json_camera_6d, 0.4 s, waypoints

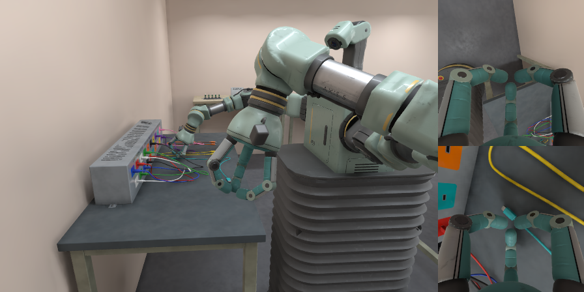R -222 48 1417, -47 84 27, 88 46 12, 12, tips 0 -14 132, 12 7 132, -12 7 132. L 24 82 466, -34 93 14, -86 -24 -45, 12, tips 0 14 132, 12 -7 132, -12 -7 133. Base. Camera 487, -2 -95 -30
{"right": {"position": [-0.222, 0.048, 1.417], "rotation": [0.021, -0.297, 0.955, 0.880, 0.459, 0.123], "gripper": 0.012, "thumb": [0.000, -0.014, 0.132], "index": [0.012, 0.007, 0.132], "middle": [-0.012, 0.007, 0.132]}, "left": {"position": [0.024, 0.082, 0.466], "rotation": [0.385, 0.273, -0.881, -0.860, -0.241, -0.450], "gripper": 0.012, "thumb": [0.000, 0.014, 0.132], "index": [0.012, -0.007, 0.132], "middle": [-0.012, -0.007, 0.133]}, "base": [0.000, 0.000, 0.000]}

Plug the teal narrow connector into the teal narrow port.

{"right": {"position": [-0.224, 0.066, 1.425], "rotation": [0.047, -0.297, 0.954, 0.878, 0.467, 0.102], "gripper": 0.003, "thumb": [0.000, -0.010, 0.132], "index": [0.009, 0.005, 0.132], "middle": [-0.009, 0.005, 0.132]}, "left": {"position": [0.024, 0.081, 0.467], "rotation": [0.385, 0.274, -0.881, -0.860, -0.240, -0.451], "gripper": 0.013, "thumb": [0.000, 0.014, 0.133], "index": [0.012, -0.007, 0.133], "middle": [-0.012, -0.007, 0.133]}, "base": [0.000, 0.000, 0.000]}
